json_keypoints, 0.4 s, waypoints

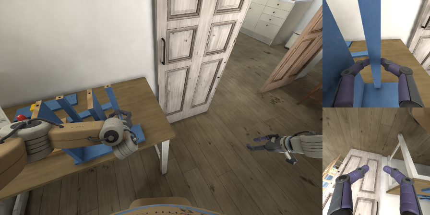R 371 -461 86, 48 17 -86, -46 88 -9, 34, tips 0 -26 146, 0 25 146. L 501 188 181, 89 34 -32, 35 -94 -1, 17, tips 0 15 144, 0 -19 145. Base. Camera 91 -7 674, 66 -2 -75, -4 -100 0
{"right": {"points": [312.6, -480.8, 189.1, 383.0, -484.5, 88.3, 358.1, -437.1, 83.5], "thumb": [0.0, -25.6, 145.9], "index": [0.0, 24.7, 146.4]}, "left": {"points": [394.9, 147.8, 218.9, 507.8, 170.7, 180.6, 494.7, 205.8, 181.1], "thumb": [0.0, 15.3, 144.4], "index": [0.0, -18.8, 145.3]}, "base": [0.0, 0.0, 0.000]}

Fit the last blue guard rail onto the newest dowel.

{"right": {"points": [313.5, -480.4, 189.0, 383.9, -484.5, 88.2, 358.9, -436.9, 83.3], "thumb": [0.0, -26.2, 145.8], "index": [0.0, 25.0, 147.1]}, "left": {"points": [393.4, 148.7, 203.1, 503.2, 177.6, 162.7, 495.3, 199.1, 163.0], "thumb": [0.0, -18.2, 123.8], "index": [0.0, 29.7, 111.3]}, "base": [-0.1, -0.6, 0.000]}
